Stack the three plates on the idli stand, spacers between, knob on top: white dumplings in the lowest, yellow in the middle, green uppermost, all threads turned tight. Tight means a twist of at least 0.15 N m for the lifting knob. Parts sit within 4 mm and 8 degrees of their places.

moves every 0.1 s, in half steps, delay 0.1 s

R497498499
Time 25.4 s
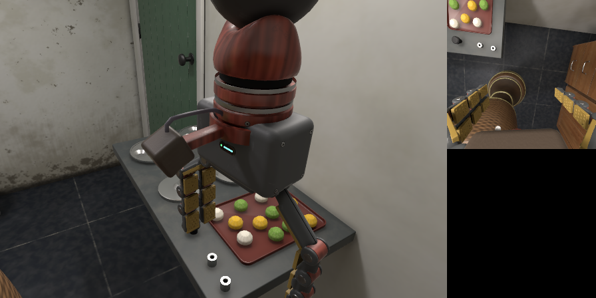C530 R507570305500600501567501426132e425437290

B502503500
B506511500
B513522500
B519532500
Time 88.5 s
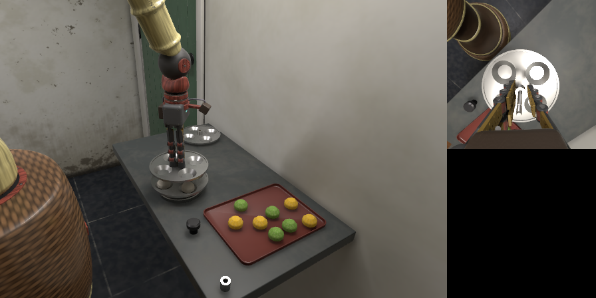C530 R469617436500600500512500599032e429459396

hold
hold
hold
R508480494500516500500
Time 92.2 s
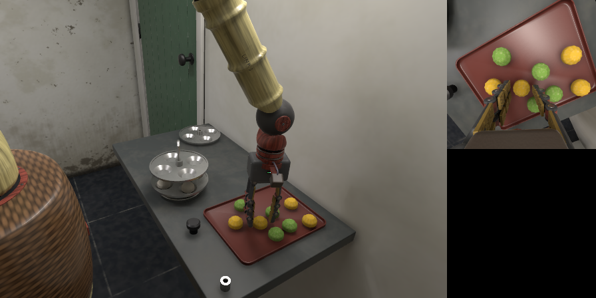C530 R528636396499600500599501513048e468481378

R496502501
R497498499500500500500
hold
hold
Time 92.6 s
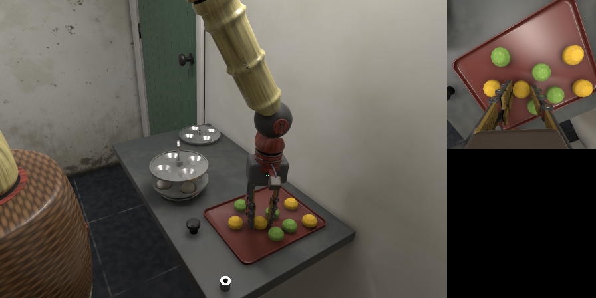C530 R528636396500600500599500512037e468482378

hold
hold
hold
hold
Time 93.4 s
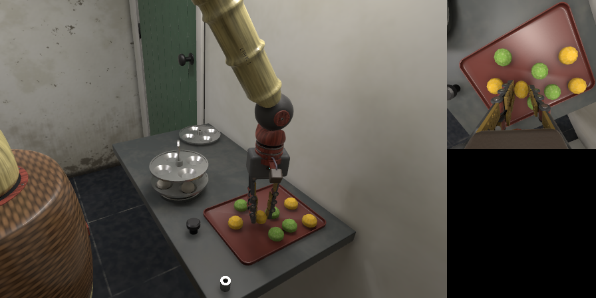C530 R527630397500600500599500512031e466479377

R415448545
R411450550500504500500
R410454548500504500500
R410454548499504503500
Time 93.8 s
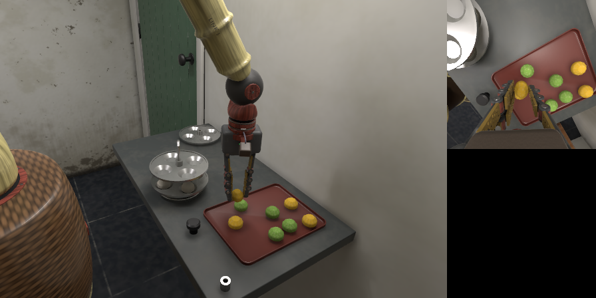C530 R508619408501600500600499509030e450465382

R407456548499504503500
R408456550501504502500
R407462548501504502500
R410470548501504502500
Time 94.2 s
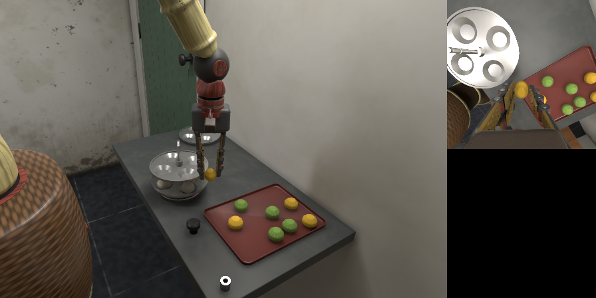C530 R489611418501600500600499506030e436456385

R421494541501504502500
R441518530501504502500
R468532517
R489530505
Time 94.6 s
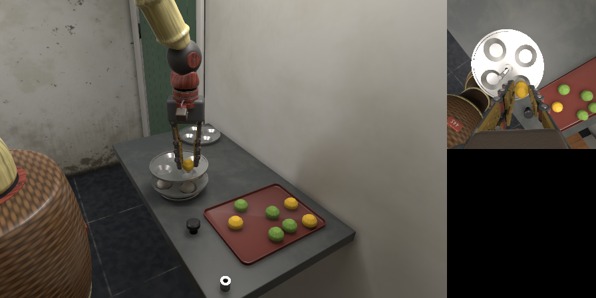C530 R476612425501600500600499504030e430455388

R502516499
hold
R498496497
hold
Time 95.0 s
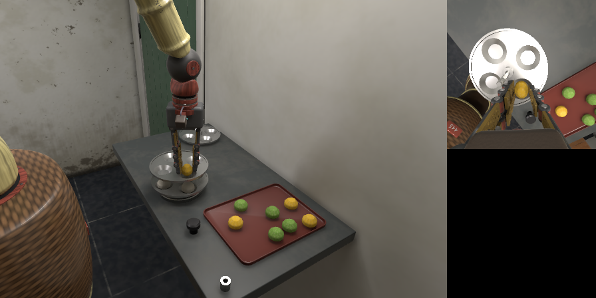C530 R476616425500600500600500504030e432457390

hold
hold
R502498496
hold
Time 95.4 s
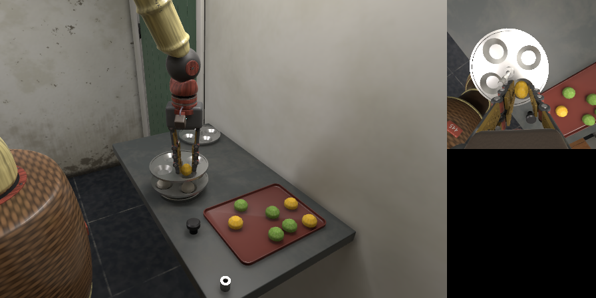C530 R476616425500600500600500504030e432457390

hold
R501496497
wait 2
R501504497
R502508496500500500514
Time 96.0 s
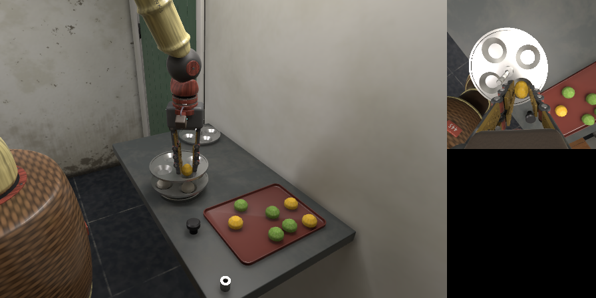C530 R477615425500600500600500504030e432458390

R502506496
R501500497
hold
hold
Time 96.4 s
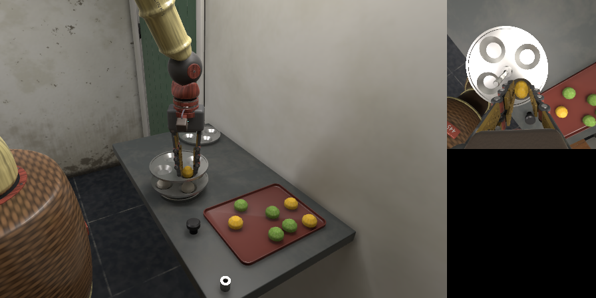C530 R477617425500600500600500504031e433458390

hold
R499494496
R498476489
R498460475500500500504
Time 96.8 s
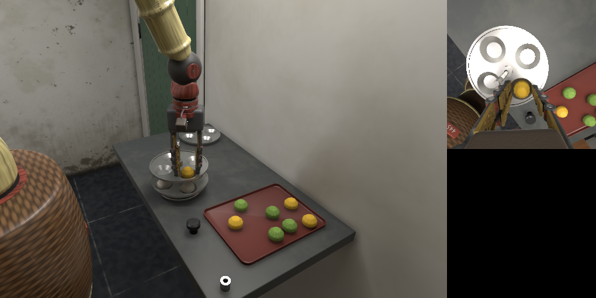C530 R477617424500600500600500504044e432457389

R508472444
R524500417500502500500
R554520418500516500500
R582524433500528500500
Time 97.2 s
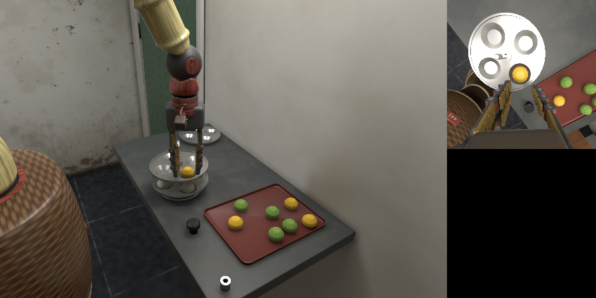C530 R478613414500600500600500504044e432455383

R600526445498536501500
R602528451497536499500
R597534454499536498500
R588540458499536498500
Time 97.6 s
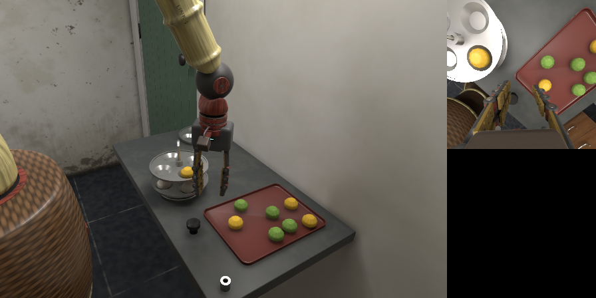C530 R500620401499600500598501478048e449464378

R564546469499538498500
R537546483498534497500
R513530494498522497500
hold
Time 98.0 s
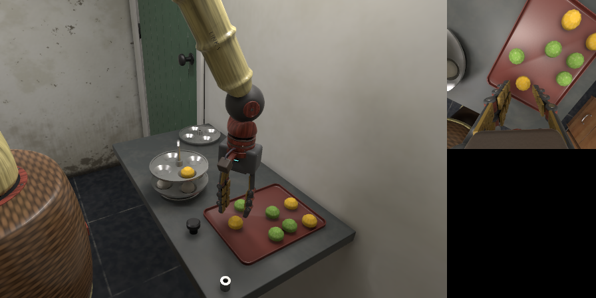C530 R512629395499600500589501455048e458472377

R497496502501502497500
hold
hold
hold
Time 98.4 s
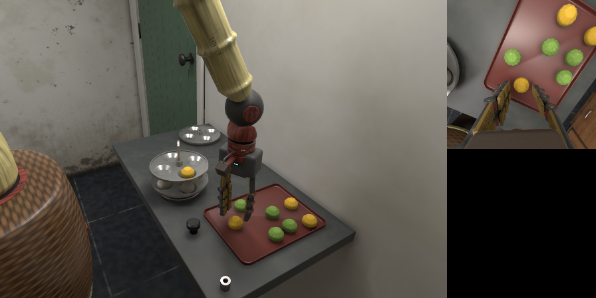C530 R512629395500600500588500453048e457472377

hold
hold
R497496502
hold
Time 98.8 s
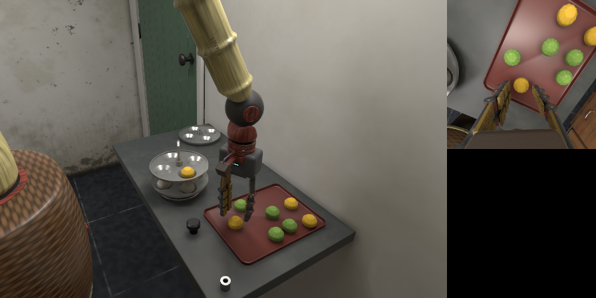C530 R512630395500600500588500453048e458472377

hold
hold
R497514499500510500500
R497528499500518500500
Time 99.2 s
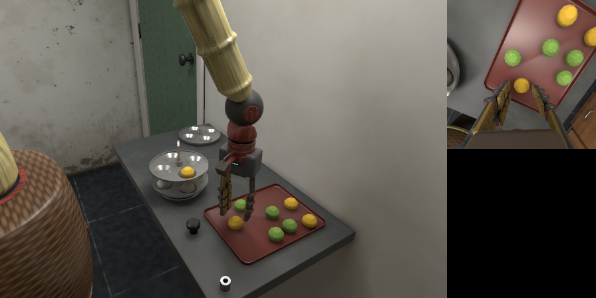C530 R512630396500600500587500451048e458472377

R497532499500514500500
R502520499502506499481
R499510498500500500500
hold
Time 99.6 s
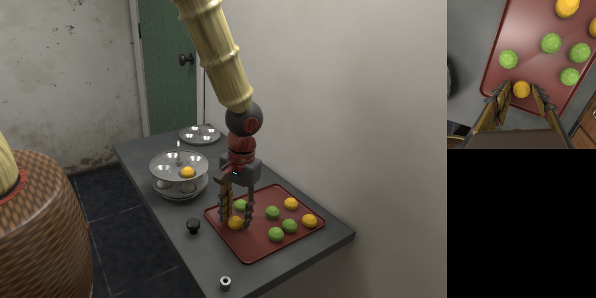C530 R512636395499600500584501446048e461476378

hold
hold
hold
R497498499
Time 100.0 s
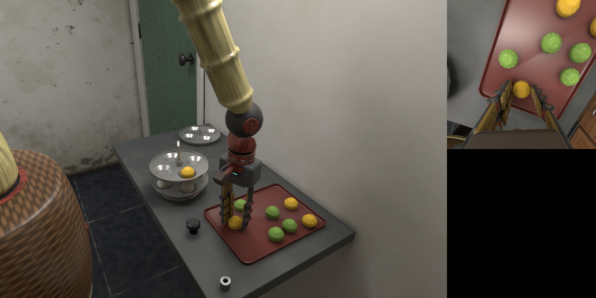C530 R512636395500600500584500446038e461476378

hold
hold
R497498499500500500492
hold
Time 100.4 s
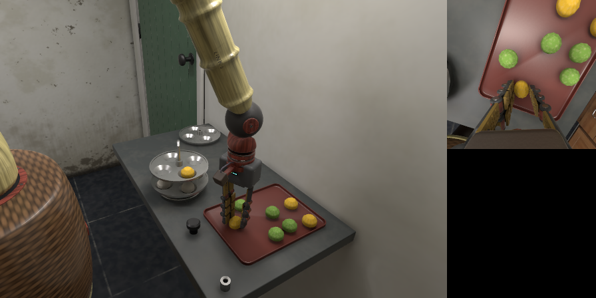C530 R512636395500600500584500446032e461476378

hold
R496474501
R491452504500502500506
R469436518502506499500
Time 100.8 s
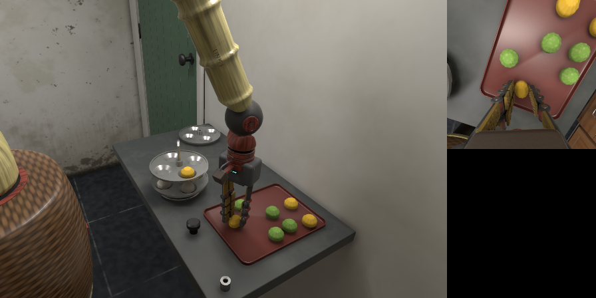C530 R511632396500600500584500446030e458473378

R440438536500510500500
R423440547500512500509
R418444550500514500500
R417446548501514502500
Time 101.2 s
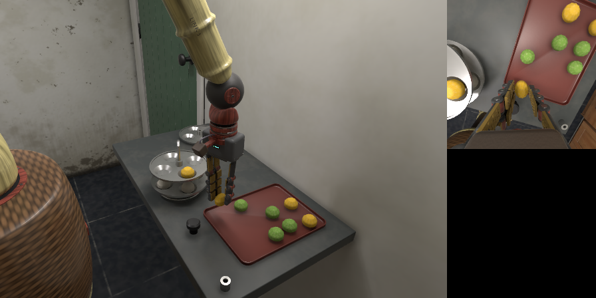C530 R497620404501600500579499439030e445462380

R415448550499514503500
R415448550499514503500
R415448550501514502500
R415448550501514502507
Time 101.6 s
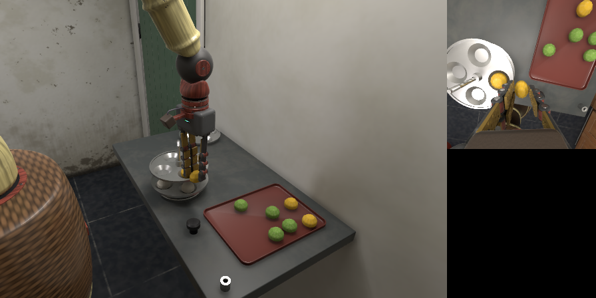C530 R482611414501600499573499432030e434455382

R415454550501514502500
R414474551501514502500
R418500550501514502500
R440532536501514502500
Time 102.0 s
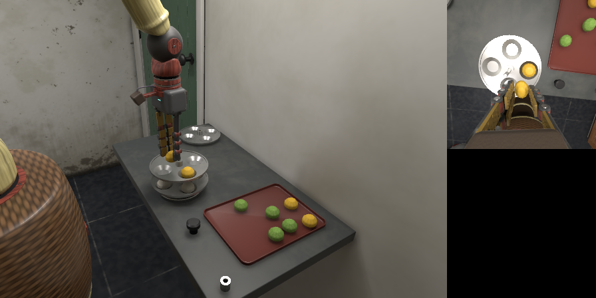C530 R462604426501600499565499424030e418449384

R467554520502512503500
R489554505502508503500
R497538499
R499516498502500499508
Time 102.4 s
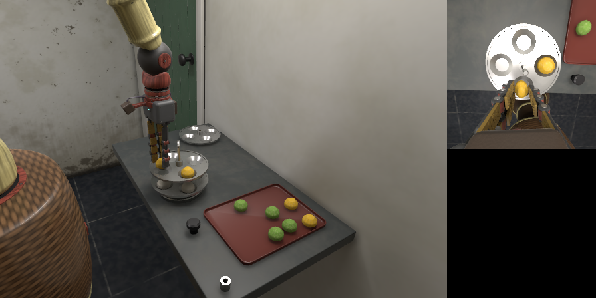C530 R458615429499600499560500420030e422454391

R498502497502500499500
hold
hold
hold
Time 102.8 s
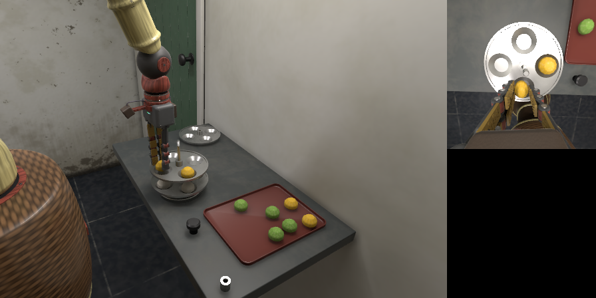C530 R458615429500600500560500420030e422454391

hold
hold
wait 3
R501498494
hold
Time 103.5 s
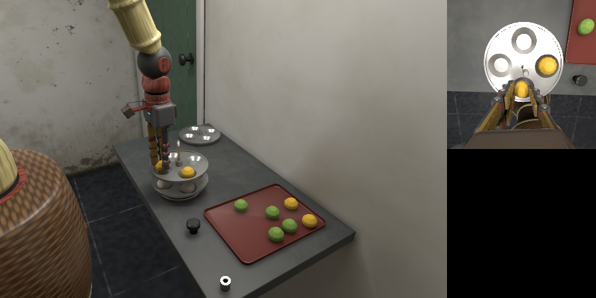C530 R458615429500600500560500420030e422454391

hold
hold
R499502496
R500508493500500500515
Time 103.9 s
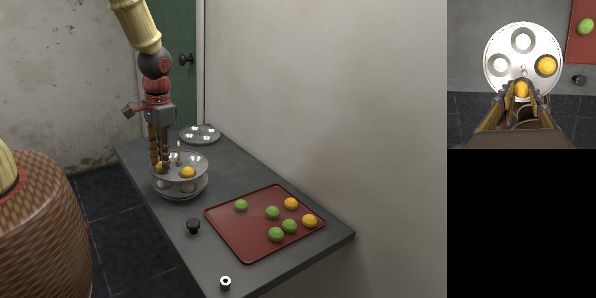C530 R458616428500600500560500420030e423455391

hold
R502500496
hold
hold
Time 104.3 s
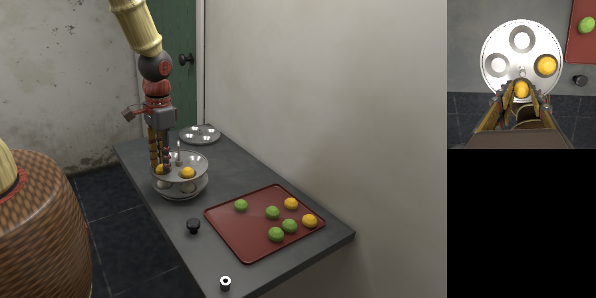C530 R459617428500600500560500420043e423455391

hold
R499494498
R499474498
R501450494500500500503
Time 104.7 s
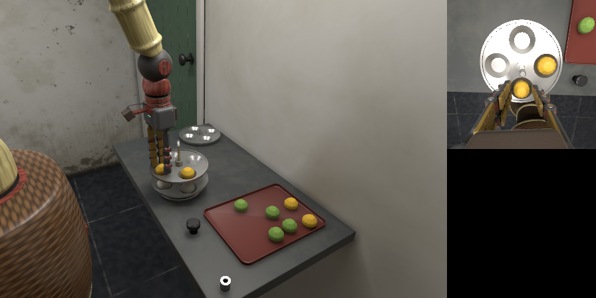C530 R458615428500600500560500420045e422454390

R508434480500498500500
R521434467500496500500
R549466455500496500500
R578500450500496500500
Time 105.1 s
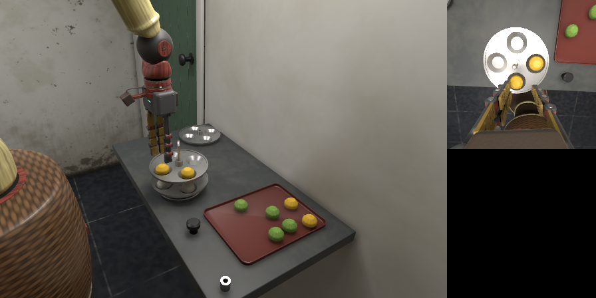C530 R461604423500600500562500422046e418449384

R596522457498496501500
R605522466498496501500
R605520473499496498500
R604520476501496497500
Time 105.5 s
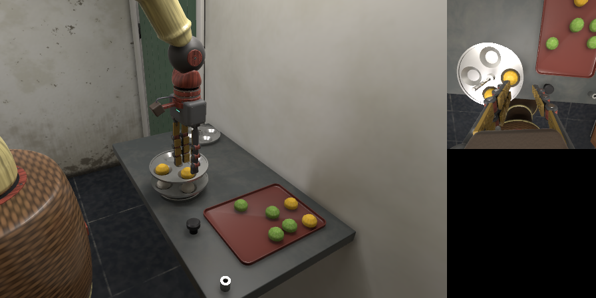C530 R481608415499600500564501423048e429452382

R605520478499496498500
R608520478499496498500
R609520480498496497500
R606520479499496498500
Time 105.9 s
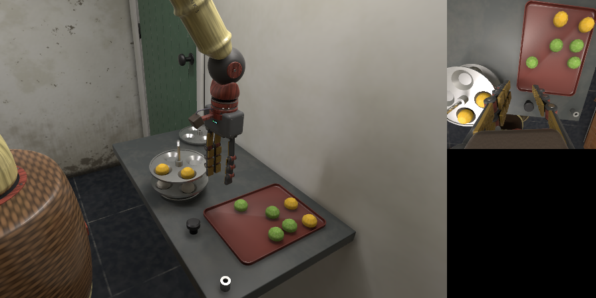C530 R504612411499600500566501425048e443460382

R605520480501494497500
R605520480
R604520479501496497500
R608518481499496498500
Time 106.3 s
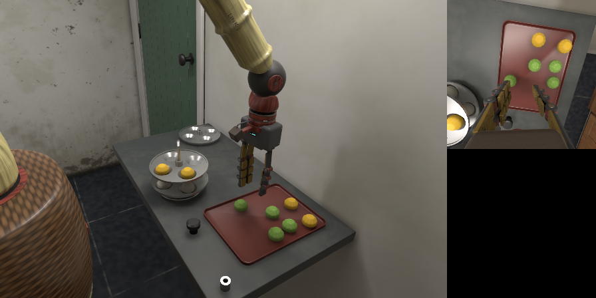C530 R529618406499600501569501428048e460472380

R605520480499496498500
R603522481499496496500
R599526482499496496500
R590530483501496497500
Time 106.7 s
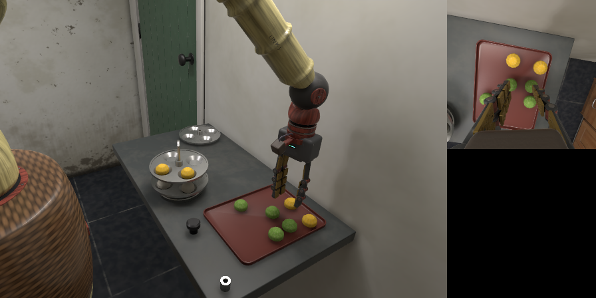C530 R551623402499600500571501430048e473485379

R569532488501496497500
R545532492501496497500
R518518498
R503504501499498498500
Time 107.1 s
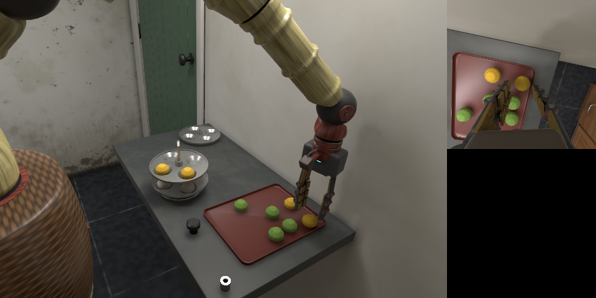C530 R561630400499600500573501432048e480495378

hold
hold
hold
hold
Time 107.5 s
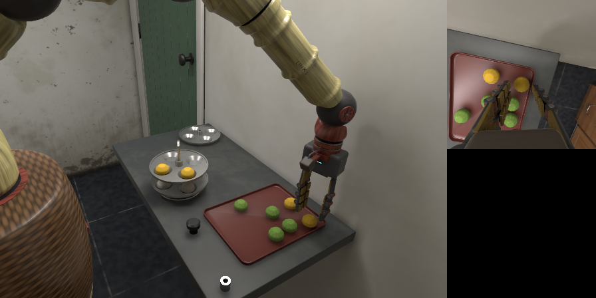C530 R561630400499600500573500432048e480496378

R497496502
R495496503
hold
hold
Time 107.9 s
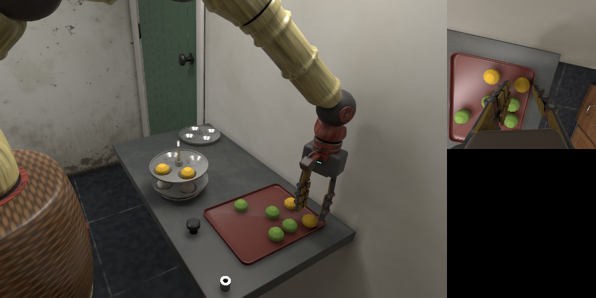C530 R561630400499600500573500432048e480496378

hold
R499512498
R501526497
R499530498
R500518500502500499481
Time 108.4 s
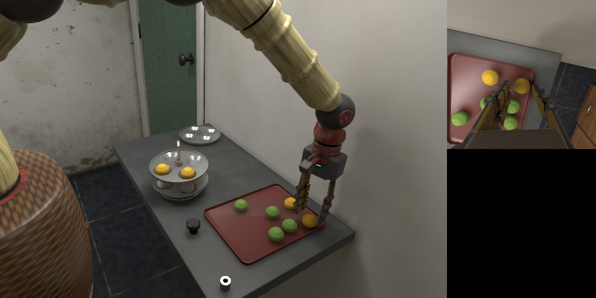C530 R562634400499600500573501432048e482499378

R496508501
R496502501
R497498499499500498500
hold
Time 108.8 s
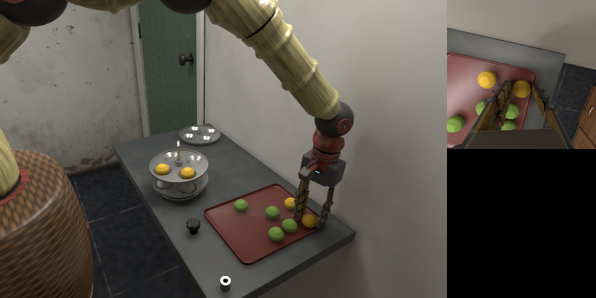C530 R562636400500600501573501432044e482500378

hold
hold
hold
hold
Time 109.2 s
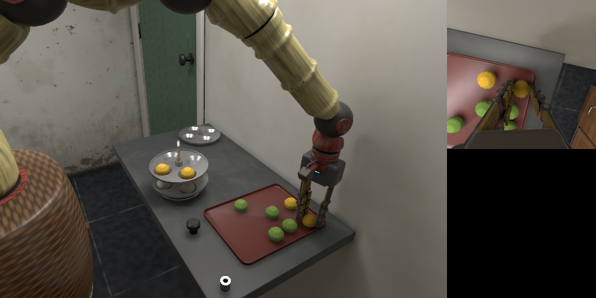C530 R562636400500600500573500432032e482500379

hold
R494472502
R486448507500498500496
R456440525
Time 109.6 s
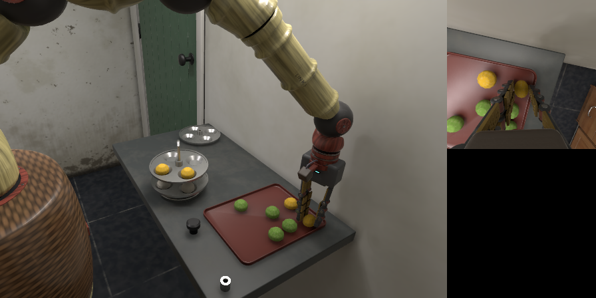C530 R561634400500600500573500432031e480496378

R419452540500496500500
R398462549
R396464553
R396470553499498503500
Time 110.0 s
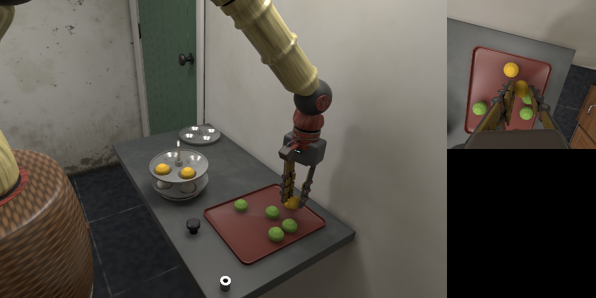C530 R545624409501600500575499434031e469482383

R398472552499496503500
R398470552501496502500
R395468551
R396468553501498502496
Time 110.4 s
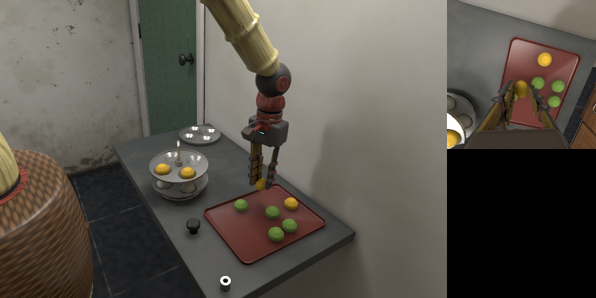C530 R524619420501600500576499435030e456471388

R396470553501498502508
R396470553501496502500
R396472553
R398474552499498503500
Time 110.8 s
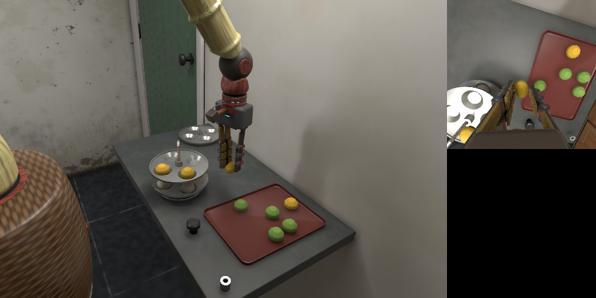C530 R505614430501600500577499437030e446465391

R399480551499498503500
R410494546
R428510536501498502500
R460522520
